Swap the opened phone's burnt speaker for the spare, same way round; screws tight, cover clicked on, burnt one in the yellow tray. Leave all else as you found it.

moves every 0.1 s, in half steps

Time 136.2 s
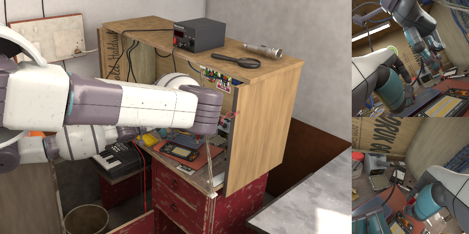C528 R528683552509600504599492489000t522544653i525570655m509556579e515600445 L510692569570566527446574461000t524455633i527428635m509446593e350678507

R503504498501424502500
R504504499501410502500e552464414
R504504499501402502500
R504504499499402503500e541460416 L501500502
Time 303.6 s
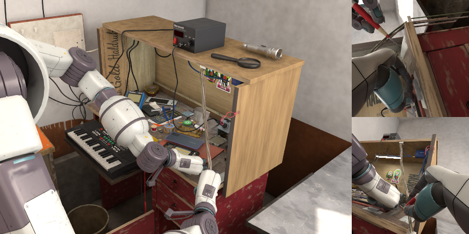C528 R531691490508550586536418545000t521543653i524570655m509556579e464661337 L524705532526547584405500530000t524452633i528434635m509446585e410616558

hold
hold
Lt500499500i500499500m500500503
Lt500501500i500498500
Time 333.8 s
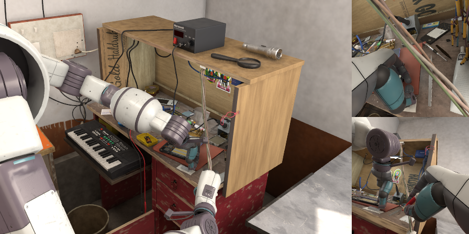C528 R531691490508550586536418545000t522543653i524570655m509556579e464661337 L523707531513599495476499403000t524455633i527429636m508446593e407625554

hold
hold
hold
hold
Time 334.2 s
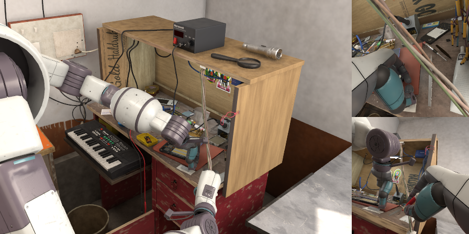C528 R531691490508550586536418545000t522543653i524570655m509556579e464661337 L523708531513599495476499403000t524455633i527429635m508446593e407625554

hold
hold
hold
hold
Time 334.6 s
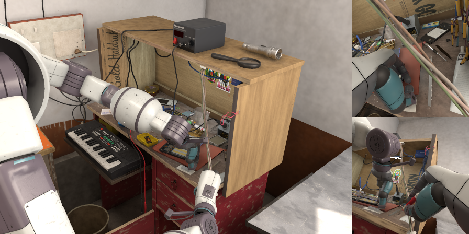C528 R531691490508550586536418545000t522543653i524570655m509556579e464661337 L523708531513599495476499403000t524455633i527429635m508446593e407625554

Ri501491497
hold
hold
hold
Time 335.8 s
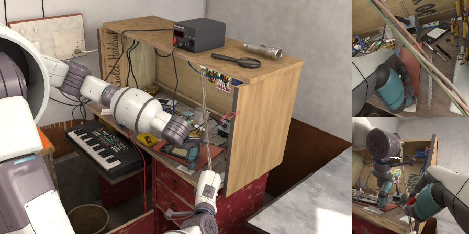C528 R531691490508550586536418545000t522543653i524570655m509556579e464661337 L523708531513599495476499403000t524455633i527429635m508446593e407625554

L500500500501504502500
L500500500502508503500
L500500500502508503500
L500502500
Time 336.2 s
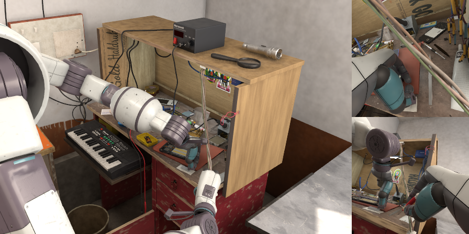C528 R531691490508550586536418545000t522543653i524570655m509556579e464661337 L522708531511599496472499404000t524455633i527429635m508446593e407625555

hold
hold
Lt500501501i500500501
hold
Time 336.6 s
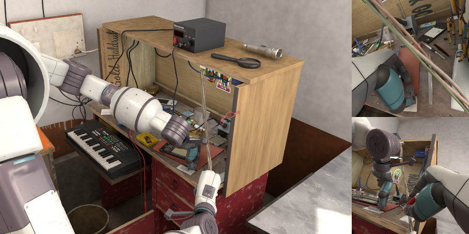C528 R531691490508550586536418545000t522543653i524570655m509556579e464661337 L522708531511599496472499404000t524455633i527429635m508446593e407625555

Li500499501
hold
hold
Li499499500
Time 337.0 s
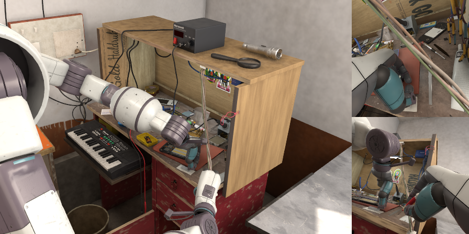C528 R531691490508550586536418545000t522543653i524570655m509556579e464661337 L522708531511599496472499404000t524455633i527429635m508446593e407625555

hold
hold
hold
hold
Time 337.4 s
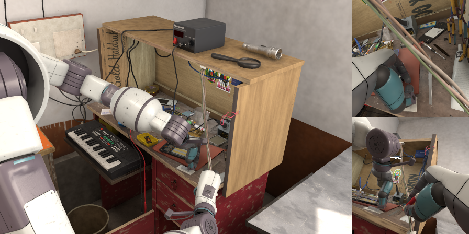C528 R531691490508550586536418545000t522543653i524570655m509556579e464661337 L522708531511599496472499404000t524455633i527428635m508446593e407625555

Lt500502501
hold
Rt501508498i502491497
hold
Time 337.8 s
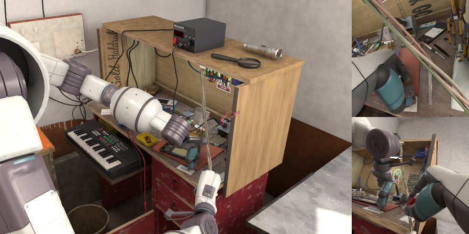C528 R531691490508550586536418545000t522543653i525570655m509556579e464661337 L522708531511599496472499404000t524455633i527428635m508446593e407625555

hold
Li500499501
hold
hold
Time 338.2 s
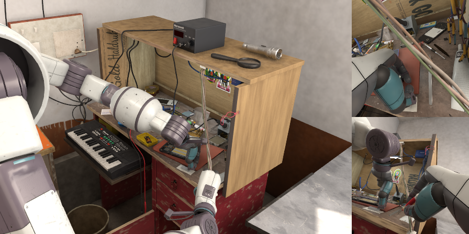C528 R531691490508550586536418545000t522543653i525570655m509556579e464661337 L522708531511599496472499404000t524455633i527428635m508446593e407625555

Li499499501
hold
hold
hold
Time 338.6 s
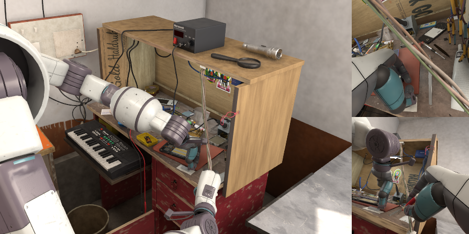C528 R531691490508550586536418545000t522543653i525570655m509556579e464661337 L522707531511599496472499404000t524455633i527428636m508446593e407625555

hold
hold
Lt499501501
hold
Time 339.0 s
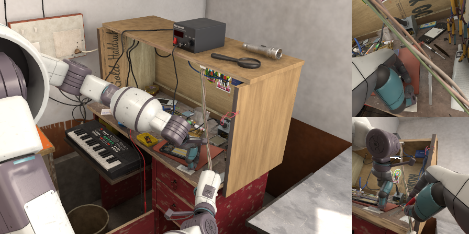C528 R531691490508550586536418545000t522543653i525570655m509556579e464661337 L522707531511599496472499404000t524455633i527428636m508446593e407625555

hold
hold
hold
Li500499500
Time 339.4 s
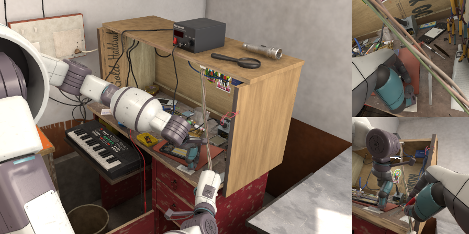C528 R531691490508550586536418545000t522543653i525570655m509556579e464661337 L522707531511599496472499404000t524455633i527428636m508446593e407625555

Lt500501500
hold
hold
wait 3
Lt500497500i500504500
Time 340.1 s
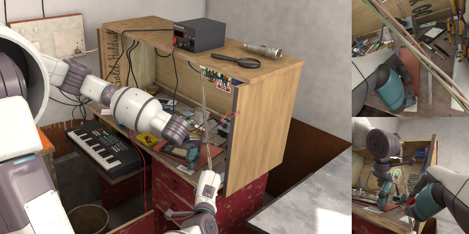C528 R531691490508550586536418545000t522543653i525570655m509556579e464661337 L522708531511599496472499404000t524455633i527428635m508446593e407625555

Lt500495500i500505500
hold
Lt500496500i501505500
Lt500501500i500501500
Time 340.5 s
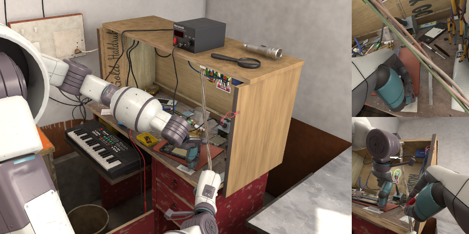C528 R531691490508550586536418545000t522543653i525570655m509556579e464661337 L522708531511599496472499404000t524451633i527432636m508446593e407625555

Lt500498499i500503499m500500498
Lm500501496
hold
Lm500500496
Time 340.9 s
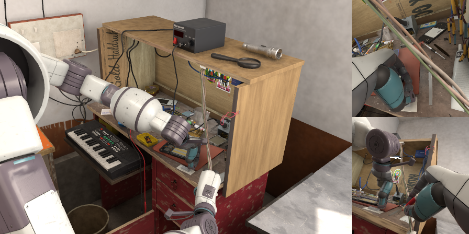C528 R531691490508550586536418545000t522543653i525570655m509556579e464661337 L522708531511599496472499404000t524450633i528433635m508446589e407625555

Lm500500496
Rt502509497 Lm500500496
Lm500500497
Lm500499497
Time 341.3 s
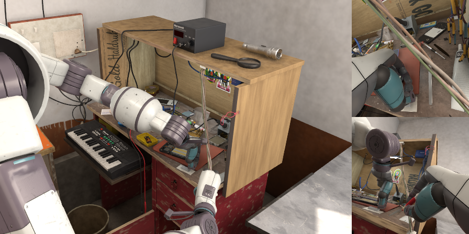C528 R531691490508550586536418545000t522543653i525570655m509556579e464661337 L522708531511599496472499404000t524450633i528433635m508446584e407625555

L500500500
L500498500
L500496500
L500494500
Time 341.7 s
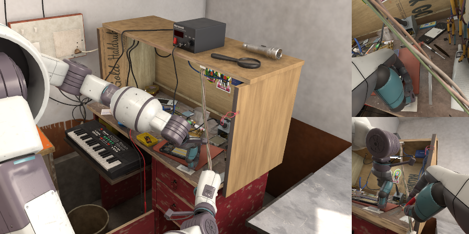C528 R531691490508550586536418545000t522543653i525570655m509556579e464661337 L522707531511599496472499404000t524450633i528434635m508445583e407625555

L501492502
L501492502500502500500m500500501
L504494502500512500500m500500502
L504496502500524500500
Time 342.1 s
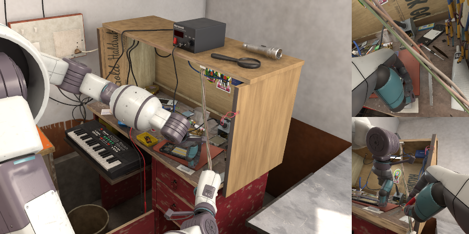C528 R531691490508550586536418545000t522543653i525570655m509556579e464661337 L523706531511599496469499405000t524450633i528434635m508445584e406624556

L505498504500534500500
L505498504498536501500e481478526
L506500506498536501500
L509500506499536498500
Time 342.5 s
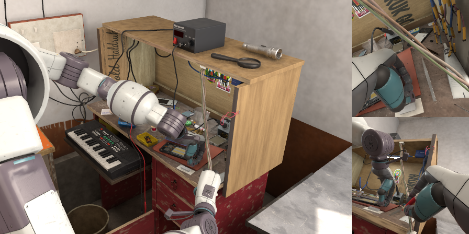C528 R531691490508550586536418545000t522543653i525570655m509556579e464661337 L524705532509599493447499415000t524450633i528434635m508445585e403620560

L508500505499538498500e483478521
L508500505499538498500e485476521
L508498505499538498500i501502499m500500499e489476519
L506502506497536499500
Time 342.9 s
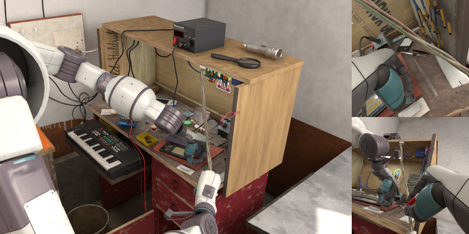C528 R531691490508550586536418545000t522543653i525570655m509556579e464661337 L526706533507599491424499435000t524450633i528434635m508445584e401615564

L507498507497536499500m500500499
L509498506499536498500i500502499m500500499
L508500505500536500500
L508500505500536500500e506470513
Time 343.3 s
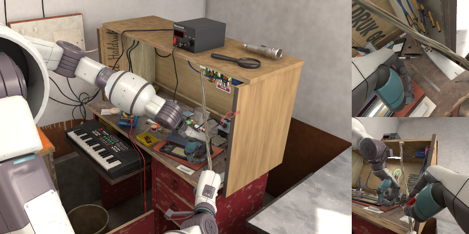C528 R531691490508550586536418545000t522543653i525570655m509556579e464661337 L527705534504599489412499453000t524450633i528434635m509445583e399611567

L508500505497534499500m500500501
L508500505497530499500
L505504504499520498500
L501506502m500500501
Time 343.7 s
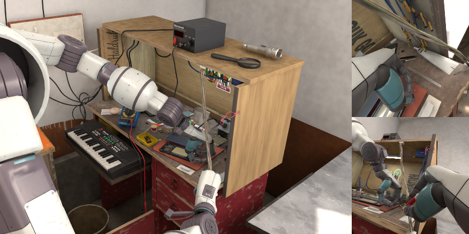C528 R531691490508550586536418545000t522543653i525570655m509556579e464661337 L528706534503599488404499473000t524450633i528434635m509445584e401606568

L497508499498502501500
hold
hold
hold
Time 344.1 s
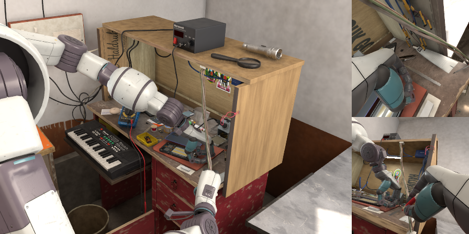C528 R531691490508550586536418545000t522543653i525570655m509556579e464661337 L528707534502599488404499473000t524450633i528434635m509445585e401606568

L492476513511502491500
L482452524521506481500
L473442536533510474500
L472450537539514468500e425514525
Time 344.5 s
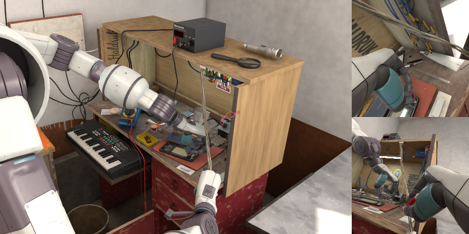C528 R531691490507550586536418545000t522543653i525570655m509556579e464661337 L525698541515599504403516479000t524450633i528434635m509445585e393607572

L482458531542514466500
L499464520542514466500t500499499i500501499
L511472510542514466500
L519476504542514466500e466562481
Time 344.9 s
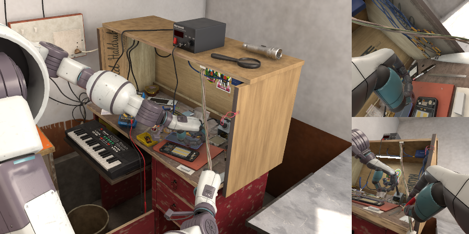C528 R531691490507550586536418545000t522543653i525570655m509556579e464661337 L526690546539587528409542497000t524451633i528434635m509445585e381614573

L523478502542514466500e474564474
L527480504543514463500e478564469
L540478510539514465500
L555480515535512470500
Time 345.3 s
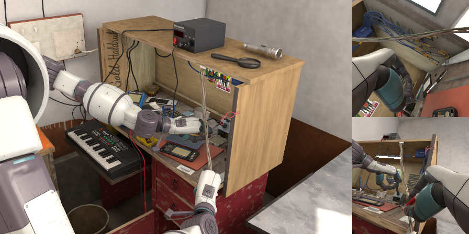C528 R531691490508550586536418545000t522543653i525570655m509556579e464661337 L534684548561565545422560519000t524451633i528434635m509445585e377626568

L567482516531510475500
L573494513528508477500e544540457
L575510501521508481500e558534453
L571522492513506487500e564528451
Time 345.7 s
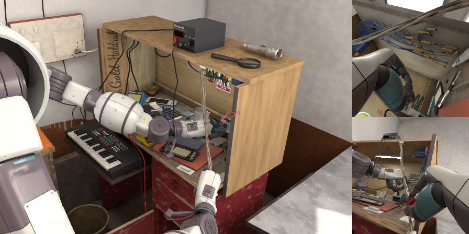C528 R531691490508550586536418545000t522543653i525570655m509556579e464661337 L549683550572548551432565534000t524451633i528434635m509445585e386633560

L546518489
Rt503509498 L517508494503500498500
L500502500
hold
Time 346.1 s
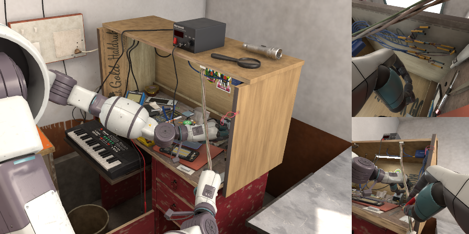C528 R531691490508550586536418545000t523543653i525569655m509556579e464661337 L553685549573545551434566536000t524451633i528434635m509445585e391636555

hold
L502500499e492520488
Le483540473
Le479552464
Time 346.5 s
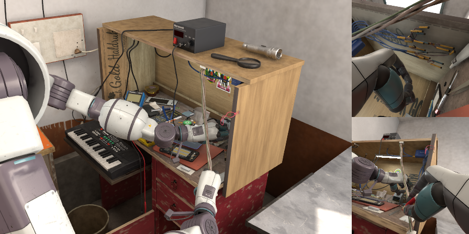C528 R531691490508550586536418545000t523543653i525570655m509556579e464661337 L553685549573546551433565536000t524451633i528434635m509445585e389639553

L500498500e479552461
Le482552457
Le484550453
Le486546452
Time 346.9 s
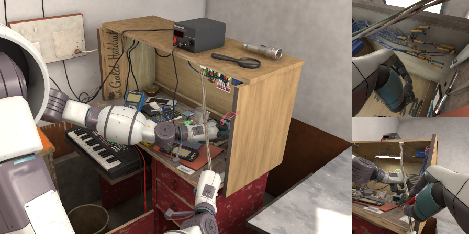C528 R531691490508550586536418545000t523543653i525570655m509556579e464661337 L553685549573546551433565536000t524451633i528434635m509445585e386650545

Le488546448
Le490546444
Le493544442
L497498499e494538447
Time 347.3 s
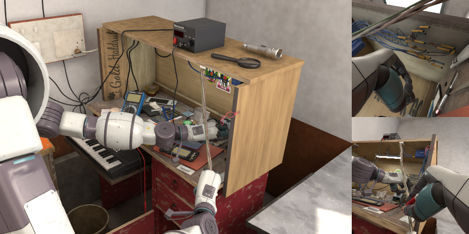C528 R531691490508550586536418545000t523543653i525570655m509556579e464661337 L553685549573546551433565536000t524451633i528434635m509445585e384659534

L482502495497500502500t501500500i500501500m500500502e480522480
L464502492494500506500t500502500i499497500m500500503e463492531
L452504493492500510500t500504500i499495500m500498505e457470566
L447506492488502515500m500499504e458442594
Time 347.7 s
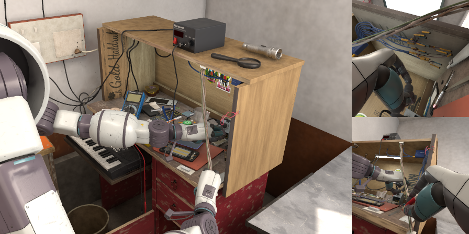C528 R531691490508550586536418545000t523543653i525570655m509556579e464661337 L546685548570551549430564533000t524453633i527430635m509444589e378659537

L442512488483504521500t500503501e464420609
L441514486478504529500m500500502
Rt501509497 L444520484472504535500m500501502
L454520484470502541500
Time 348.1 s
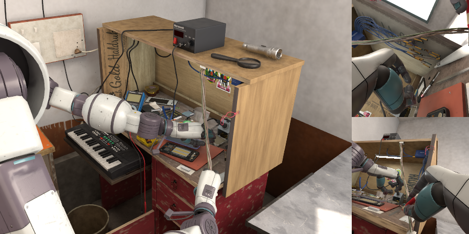C528 R531691490508550586536418545000t523543653i525570655m509556579e464661337 L534690544559571538419553526000t524456634i527428635m509445592e372642558

L463522483466504543500m500501501
L473522480466504546500
L481528479464504547500m500500501
L490524478466504546500e588360540
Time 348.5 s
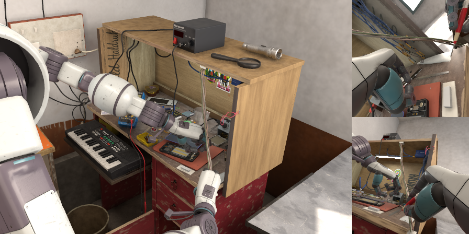C528 R531691490508550586536418545000t523543653i525569655m509556579e464661337 L527696539535592518407532518000t524456634i527428635m509446593e381618571

L495524484468504542500e595362524
L497522488470502538500e599366510
L500520493475502531500e596380497
L503512498482502524500e586396489
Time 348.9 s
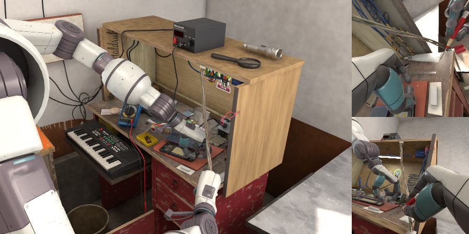C528 R531691490508550586536418545000t523543653i525569655m509556579e464661338 L525702535513599500402512516000t524456634i527428635m509445593e398595574

L503510498486502519500e584402479
L506510501488502515500e591398467
L511508510492498513500e562442471
L509510511493498514500e509520492
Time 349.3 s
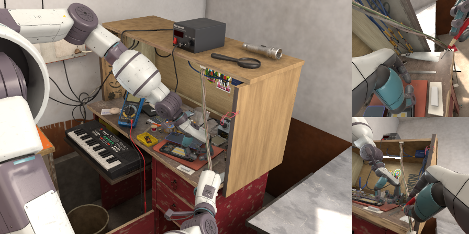C528 R531691490508550586536418545000t523543653i525569655m509556579e464661338 L526703536504600493401505516000t524456634i527428635m509445593e413579569

L499510503492500513500e477556505
L493508500e478542507
hold
hold
